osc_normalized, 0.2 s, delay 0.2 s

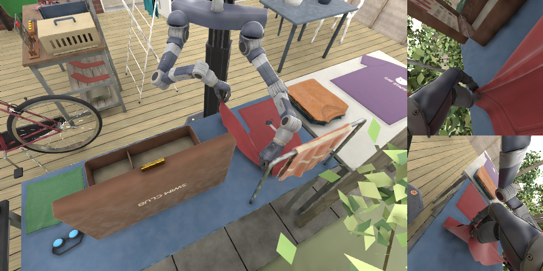R 354 130 973, 17 19 -97, -64 77 4, 0, tips 14 38 125, 22 54 125, 1 53 126, -13 48 122, -28 49 109. L 657 418 882, 20 17 -97, -73 68 -3, 1, tips 17 -38 125, 21 -54 126, 9 -53 127, -12 -47 122, -28 -49 109. Base. Camera 1262 245 1806, -60 -14 -79, -26 97 2

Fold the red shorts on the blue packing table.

[-0.004, -0.004, 0.000, 0.000, 0.000, 0.000, 1.00, 0.000, 0.000, 0.000, 0.000, 0.000, 0.000, 0.000, 0.000, 0.000, 0.000, 0.000, 0.000, 0.000, 0.000, 0.000, 0.000, 0.000, 0.000, 0.000, 0.000, 0.000, 1.00, 0.000, 0.000, 0.000, 0.000, 0.000, 0.000, 0.000, 0.000, 0.000, 0.000, 0.000, 0.000, 0.000, 0.000, 0.000, 0.000, 0.000, 0.000]
